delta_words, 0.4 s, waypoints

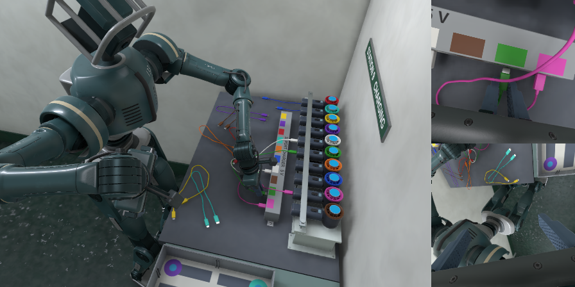R -157 542 440, -4 81 59, -21 57 -79, 110. L 158 969 744, 33 94 -9, -24 -1 -97, 14. Base. Camera 1012, -1 69 72, 100 1 0

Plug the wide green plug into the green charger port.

R right 0 L right 13 near 3 ccw 1 close 14
